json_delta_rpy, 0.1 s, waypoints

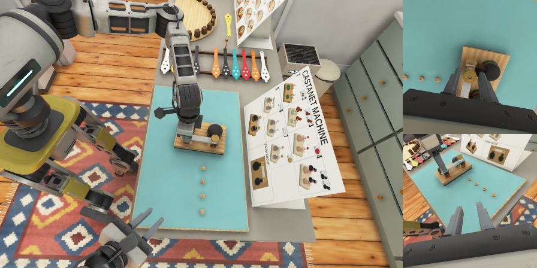R 446 -147 152, 28 77 -57, 94 -34 0, 29. L 440 147 94, 0 0 -100, -13 99 0, 36. Base. Camera 538 -186 745, -7 47 -88, 95 29 8

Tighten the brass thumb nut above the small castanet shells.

{"right": {"position": {"x": -0.9, "y": -0.9, "z": -0.2}}, "left": {"position": {"x": -0.5, "y": -1.2, "z": 18.0}, "rotation": {"roll": 0.0, "pitch": -0.1, "yaw": 0.9}}}
